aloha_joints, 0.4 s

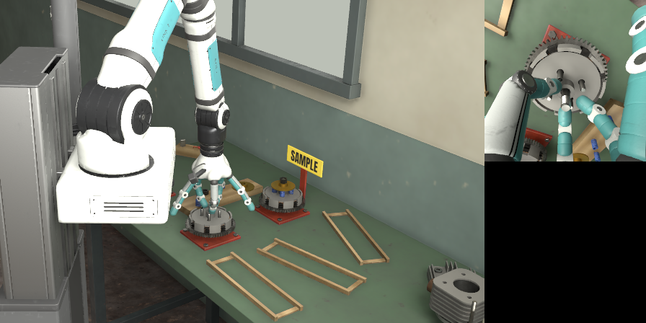R joints -63 40 123 0 16 -35, 252 368 91, 1 0 -100, -14 99 0, 28, tips 0 -21 145, 102 -33 138, 13 19 147, -14 18 146, -100 -33 139. Torso joints 785. Base. Camera 229 -1237 904, 6 92 -39, 100 -5 4
[-1.091, 0.694, 2.153, -0.008, 0.286, -0.613, 0.18, 0.000, -0.021, 0.145, 0.102, -0.033, 0.138, 0.013, 0.019, 0.147, -0.014, 0.018, 0.146, -0.100, -0.033, 0.139, 0.785, 0.000, 0.000, 0.000]

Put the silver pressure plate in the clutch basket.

[-1.092, 0.676, 2.160, -0.005, 0.299, -0.613, 0.07, 0.000, -0.014, 0.142, 0.104, -0.033, 0.137, 0.008, 0.011, 0.143, -0.009, 0.013, 0.143, -0.104, -0.034, 0.137, 0.785, 0.000, 0.000, 0.000]
